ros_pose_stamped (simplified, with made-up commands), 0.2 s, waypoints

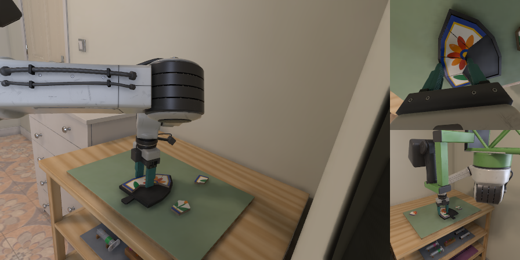R 754 -58 842, 0 0 -100, -26 -96 0, 57. Base. Camera 263 -511 1270, 82 47 -33, 54 -83 14
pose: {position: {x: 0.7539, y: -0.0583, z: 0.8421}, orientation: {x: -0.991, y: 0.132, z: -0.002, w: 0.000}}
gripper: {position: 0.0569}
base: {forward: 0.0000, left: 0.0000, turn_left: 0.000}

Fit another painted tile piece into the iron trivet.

pose: {position: {x: 0.7542, y: -0.0584, z: 0.8415}, orientation: {x: -0.991, y: 0.133, z: -0.004, w: -0.001}}
gripper: {position: 0.0719}
base: {forward: 0.0000, left: 0.0001, turn_left: 0.000}
